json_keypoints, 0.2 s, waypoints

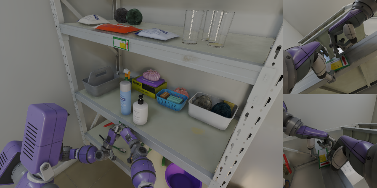R 632 -42 932, 70 59 -41, -23 73 64, 0, tips 21 44 80, 17 48 124, 6 44 75, -10 40 66. L 642 0 927, 99 -4 14, 14 1 -99, 37, tips 15 -11 112, 15 -83 113, 6 -44 74, -10 -40 66. Camera 105 -577 1661, 67 54 -51, 64 -77 3
{"right": {"points": [548.4, -112.4, 982.0, 634.3, -49.4, 925.9, 629.6, -34.8, 938.7], "thumb": [20.9, 44.0, 80.3], "index": [17.2, 47.7, 124.5], "middle": [6.3, 43.7, 74.5], "ring": [-9.8, 40.2, 66.2]}, "left": {"points": [523.6, 4.1, 910.2, 646.3, 0.3, 898.6, 638.3, -0.5, 955.1], "thumb": [15.2, -11.1, 112.2], "index": [15.1, -82.6, 113.2], "middle": [6.1, -43.9, 74.0], "ring": [-10.0, -40.4, 65.5]}}

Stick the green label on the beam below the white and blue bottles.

{"right": {"points": [549.8, -112.3, 981.5, 635.7, -49.4, 925.4, 631.0, -34.7, 938.2], "thumb": [20.9, 44.1, 80.4], "index": [16.1, 48.5, 124.8], "middle": [6.3, 43.7, 74.4], "ring": [-9.8, 40.2, 66.1]}, "left": {"points": [522.8, 4.6, 908.7, 645.5, 0.8, 897.0, 637.5, 0.0, 953.7], "thumb": [15.4, -11.0, 112.1], "index": [15.5, -82.6, 113.1], "middle": [6.2, -43.9, 74.1], "ring": [-10.1, -40.9, 64.7]}}
